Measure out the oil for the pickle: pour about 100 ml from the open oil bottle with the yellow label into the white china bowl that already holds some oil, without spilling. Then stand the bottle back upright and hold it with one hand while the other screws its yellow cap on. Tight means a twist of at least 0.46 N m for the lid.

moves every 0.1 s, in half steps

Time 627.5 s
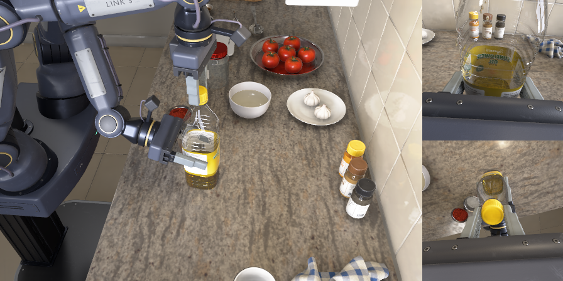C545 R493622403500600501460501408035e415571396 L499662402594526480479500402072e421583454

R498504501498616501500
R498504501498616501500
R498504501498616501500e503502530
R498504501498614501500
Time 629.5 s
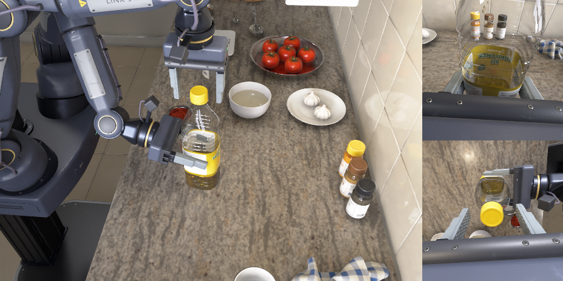C545 R494623403500600500402500518075e415571404 L499662402595526481481499402071e421583453

L498498501500504500539
hold
hold
R496496502
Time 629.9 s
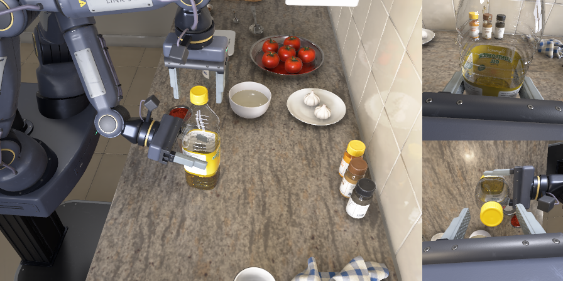C545 R494623403500600500402500518075e415571404 L499662402594526480479499402071e421583454

hold
hold
hold
hold
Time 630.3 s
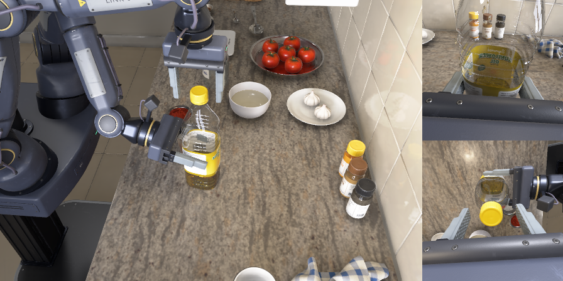C545 R493623403500600500402500518075e415571404 L499662402594526479479499402072e421583454

hold
hold
hold
hold
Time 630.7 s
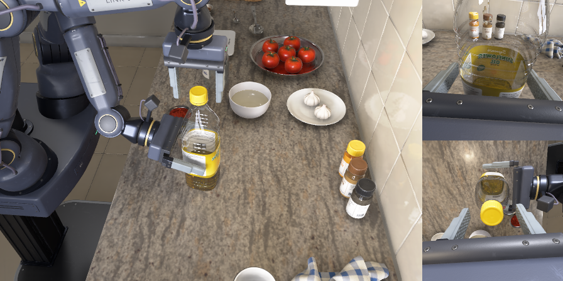C545 R493623403500600500402500518075e415571404 L499662402594526480479499402110e421583454

hold
R494488501
R488476502
R471466502 L493498504
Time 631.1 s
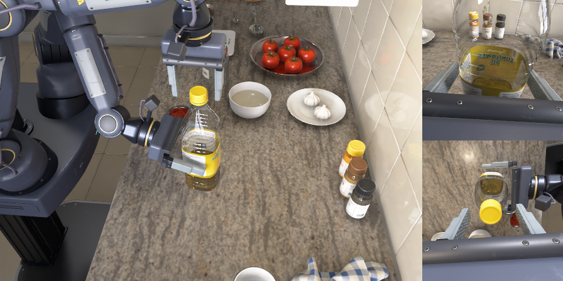C545 R492621403500600500402500518075e414570404 L499662402594526480479499402110e421583454

R452460499 L487496505
R427458497 L467492507
R409462497 L447488511
R403468498 L429486516
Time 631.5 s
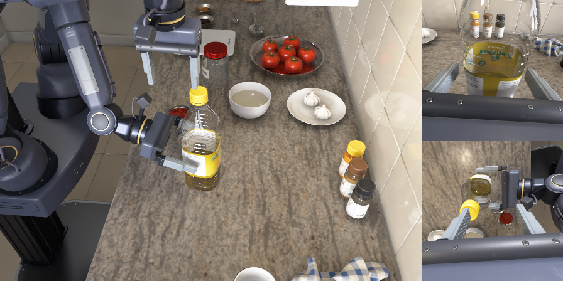C545 R479613403500600500402500518075e401565399 L493661404594526479479499402110e418581455

R409470497 L421484518
R431478499 L421486518e453478510
R454486500 L427486517
R476492502 L443488513
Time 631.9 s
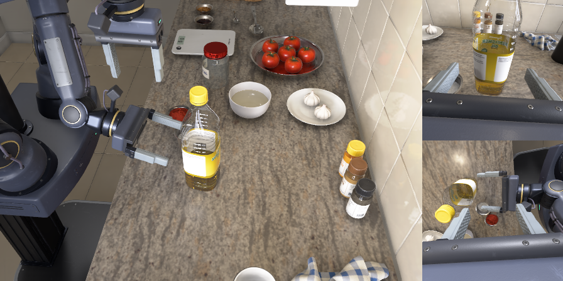C545 R464608402500600500402500518075e388563390 L477658407594526479479499402110e409576458

L462492510
L482496505
R498500501 L492498502
hold
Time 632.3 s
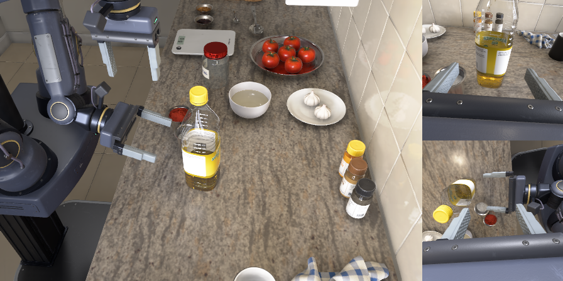C545 R464608402500600500402500518075e388563389 L472657408594526479479499402110e406575459

hold
hold
hold
hold
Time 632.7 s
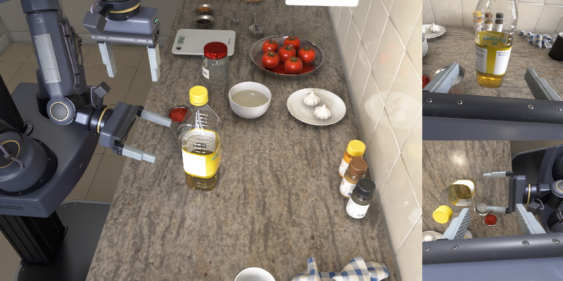C545 R464608402500600500402500518075e388563389 L472657408594526479479499402110e406575458

hold
hold
hold
hold
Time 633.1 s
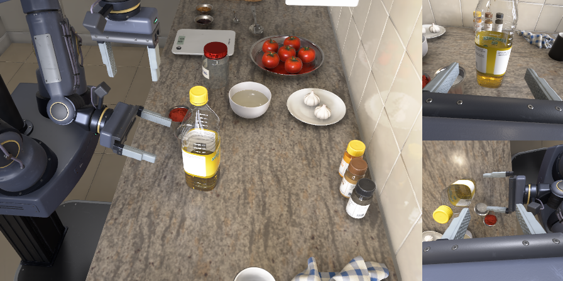C545 R464608402500600500402500518075e388563389 L472657408594526479479499402110e406575458

hold
hold
hold
hold
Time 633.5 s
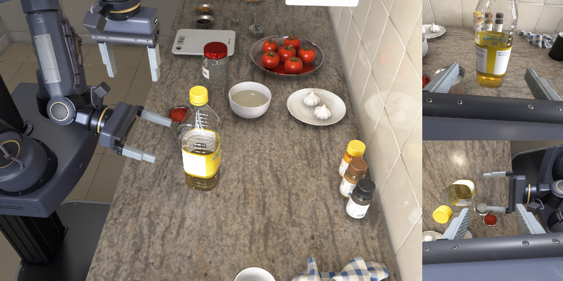C545 R464608402500600500402500518075e388563389 L472657408594526479479499402110e406575458

hold
hold
hold
hold
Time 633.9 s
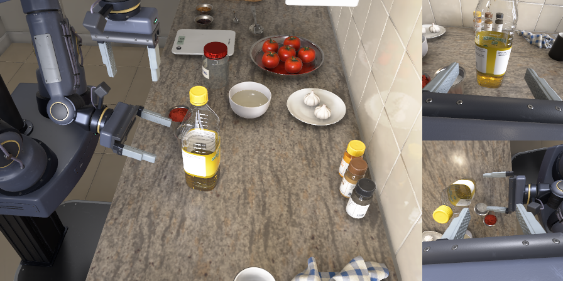C545 R464608402500600500402500518075e388563389 L472657408594526479479499402110e406575458

done
